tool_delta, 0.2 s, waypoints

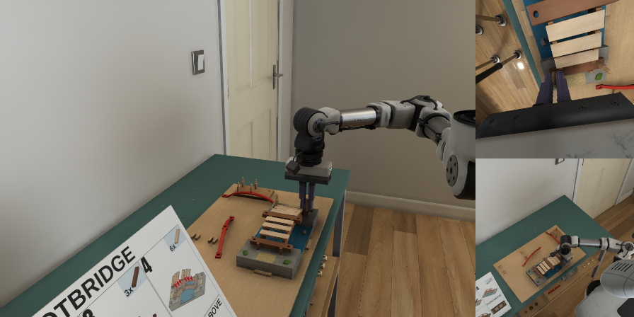R 172 454 863, 0 100 0, -92 0 39, 9. Base. Camera 529, -1 35 94, 100 3 0

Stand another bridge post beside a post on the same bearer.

R500500500500500499510 B500500500
